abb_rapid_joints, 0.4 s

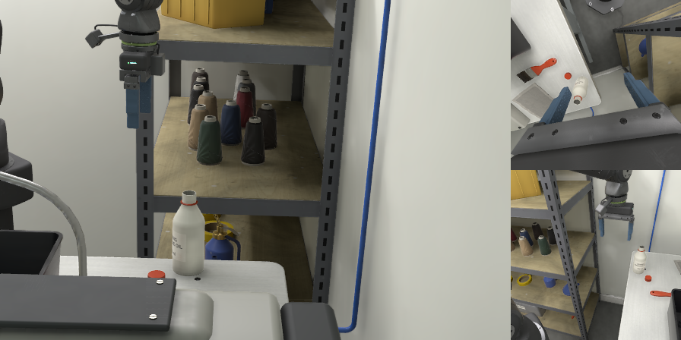R joints -15 17 93 0 71 -25, 465 116 265, 0 0 -100, -64 77 0, 96. Camera 1515 -705 638, -64 69 -34, 73 69 5
MoveAbsJ [-14.6,17.0,92.6,0.0,70.7,-25.1], vmax, fine, tool0;
g_MoveTo 96.0;

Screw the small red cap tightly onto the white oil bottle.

MoveAbsJ [-10.1,22.4,90.0,-0.1,67.8,-46.5], vmax, fine, tool0;
g_MoveTo 88.0;
